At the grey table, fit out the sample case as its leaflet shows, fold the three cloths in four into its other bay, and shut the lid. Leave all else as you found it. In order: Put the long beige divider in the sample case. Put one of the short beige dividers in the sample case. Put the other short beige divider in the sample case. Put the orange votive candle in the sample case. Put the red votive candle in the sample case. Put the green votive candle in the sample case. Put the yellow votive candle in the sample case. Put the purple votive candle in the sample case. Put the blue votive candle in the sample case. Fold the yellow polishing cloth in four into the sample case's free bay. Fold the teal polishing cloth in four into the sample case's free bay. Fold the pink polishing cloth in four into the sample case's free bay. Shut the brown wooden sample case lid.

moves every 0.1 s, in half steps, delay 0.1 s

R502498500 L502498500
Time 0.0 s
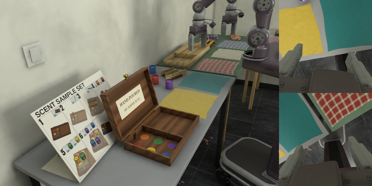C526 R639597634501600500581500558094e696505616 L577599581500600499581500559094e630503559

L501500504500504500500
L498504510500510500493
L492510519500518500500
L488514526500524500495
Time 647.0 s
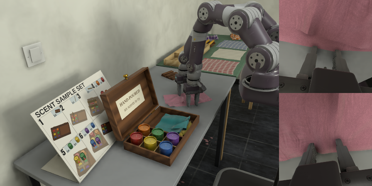C526 R556664560501600498402500480044e592547553 L561664527500600501599500516035e573539511

R503498495500492500500
R503500495500494500500
hold
hold
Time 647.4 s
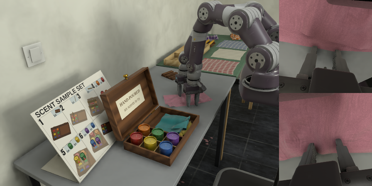C526 R556664560501600498403500476044e592547552 L561664527500600501599500516035e573539511

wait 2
L502496498
L502488500
L501488506
L499494512
L500504510
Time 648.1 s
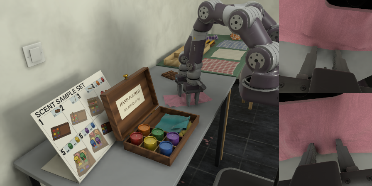C526 R556664560501600498403500476044e592547552 L561662527500600501599500516035e574538510

R500502498 L501510504
R500504498 L502510500
hold
L500504500
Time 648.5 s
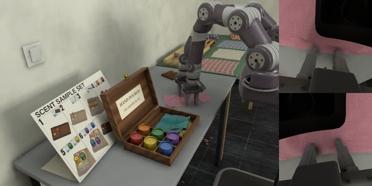C526 R556664560501600498403500476044e592547552 L561663529500600501599500516035e574539512

hold
hold
R502506498500500500492 L500504498500500500492
hold
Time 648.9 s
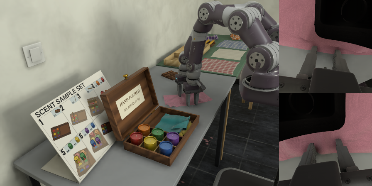C526 R556664560501600499403500476036e592547552 L561664529500600501599500516028e574539512

hold
hold
R502504498498500500493 L502504498500500500495
hold
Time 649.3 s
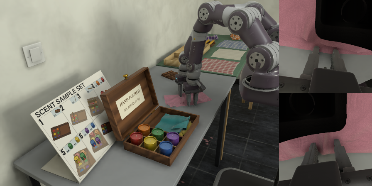C526 R556664560501600499403500475029e592547552 L561664529500600501599500516023e574539512

hold
hold
R502506500500500500493 L500504498500500500493
hold
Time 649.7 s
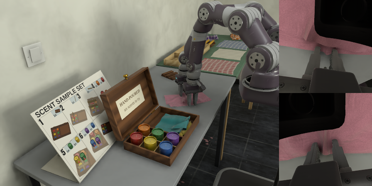C526 R556664560501600498403500475023e592547553 L561664529500600501599500516016e574539512

hold
hold
hold
R502506498500500500490 L502504498500500500494
R502506498500500500490
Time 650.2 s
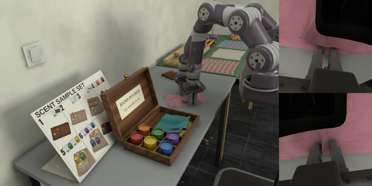C526 R556664560501600498403500475023e592547553 L561664529500600501599500516016e574539512

R502504498500500500503
hold
R502506498500500500492 L500504498498500500496
hold
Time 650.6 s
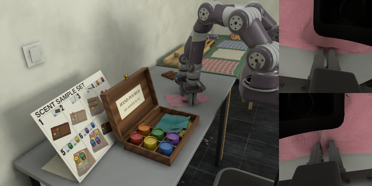C526 R556664560500600498403500475016e592547552 L561664529500600502599500516011e574539512

L502504498500500500504
hold
L502504498500500500495
hold
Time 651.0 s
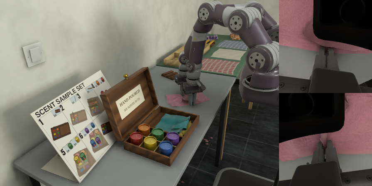C526 R556664559500600499403500475008e592547552 L561664529500600501599500516006e574539512

hold
hold
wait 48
R504500501 L501496496
R504494501 L501488496
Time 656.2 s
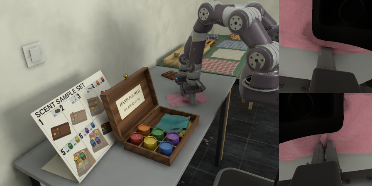C526 R556664559500600499403500475008e592547552 L561663529500600501599500516000e574539512

R502486498 L502480498
R502480498500500500495 L502474498
R500478498 L502474498
R500480498 L502476500
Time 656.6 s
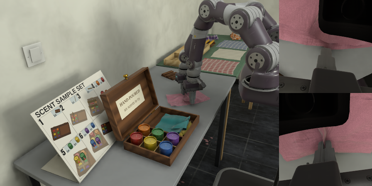C526 R556661560501600498403500475003e593545552 L561659529500600501599500516000e575536510

L502486500
R502494500 L500494500
R502498500
hold
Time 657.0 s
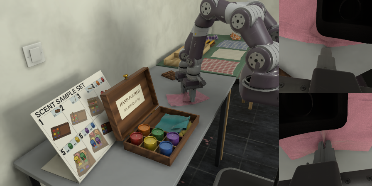C526 R556659560501600498403500475003e593543552 L561657529500600501599500516000e575534509

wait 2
L500502502500500500520
L497506503500500500530
L497512503
L500516502
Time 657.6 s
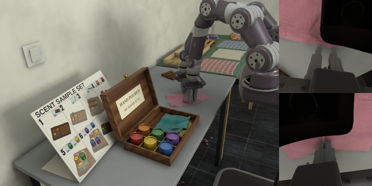C526 R556659560501600498403500475003e593543552 L561658529500600501599500516030e575535510

L502516498
L502514498
hold
hold
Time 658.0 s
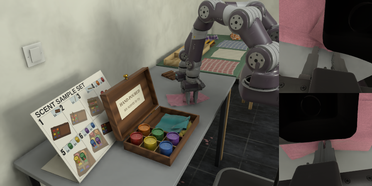C526 R556659560501600498403500475003e593543552 L561662530500600501599500516030e574538511

hold
L495502503
L490504506
L493508505
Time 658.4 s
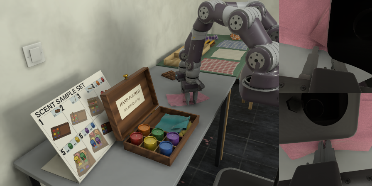C526 R556659560501600498403500475003e593543552 L560662530500600501599500516030e574538511

L498510502
L502508500
L502504498
L502504498
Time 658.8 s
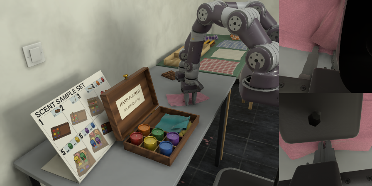C526 R556659560501600498403500475003e593543552 L559664531500600501599500516030e573540512

hold
hold
L502504498500500500490
L502504498500500500490
L502504498500500500490
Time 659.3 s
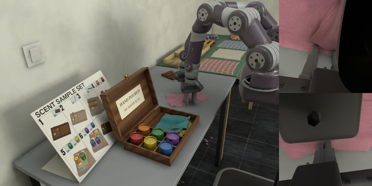C526 R556659560501600498403500475003e593543552 L559664531500600501599500516021e573540512

L502504498500500500504
L500504498500500500497
hold
hold
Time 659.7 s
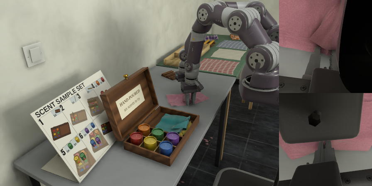C526 R556659560501600498403500475003e593543552 L559664531500600502599500516018e573540512

hold
L503504497498500500493
hold
hold
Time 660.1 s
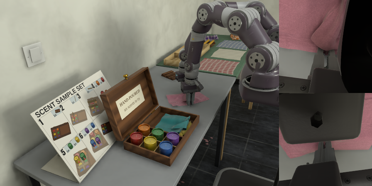C526 R556659560501600498403500475003e593543552 L559664531500600501599500516011e573540512

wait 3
L502504498500500500496
hold
hold
L503504497500500500503
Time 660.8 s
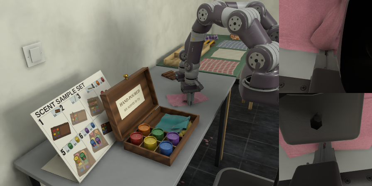C526 R556659560501600498403500475003e593543552 L559664531500600501599500516005e573540512

L503504497500500500495
hold
hold
hold
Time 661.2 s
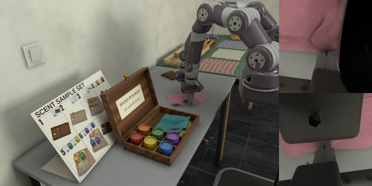C526 R556659560501600498403500475003e593543552 L559664531500600501599500516002e573540512

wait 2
R500498500500506500500 L503490497498502500500
R500496502500512500500 L503476495498504500500
R500490502500516500500 L503460497500506500500
R500484502500516500500 L505450495
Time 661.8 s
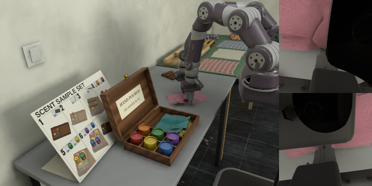C526 R556659560501600498402500482003e593542552 L559659530500600501599500514002e574536510

R500472500500512500500 L505444495500504500500
R502460500500508500500 L503444497
R502452500 L500446498498504500500
R504450501500502500500 L500446498
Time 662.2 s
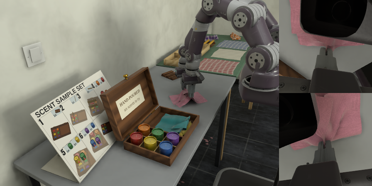C526 R556651560500600498401500489003e596537552 L559648530500600501599500511002e577527505

R502448498500504500500 L498444498500504498500
R502446498 L498446498500504498500
R502446498502504500500 L498446498500506500500
R502446498502506500500 L497448497
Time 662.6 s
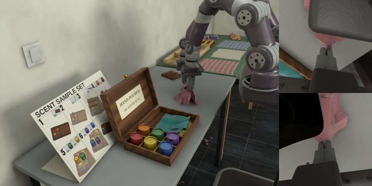C526 R556640560500600498400500491003e600529551 L559637530500600502600500508002e580519500

R502446498500506500500 L497448497498506500500
R502450498500506498500 L496450499498506500500
R502458498 L498458500500504500500
R502468498500504500500 L498470498500504500500
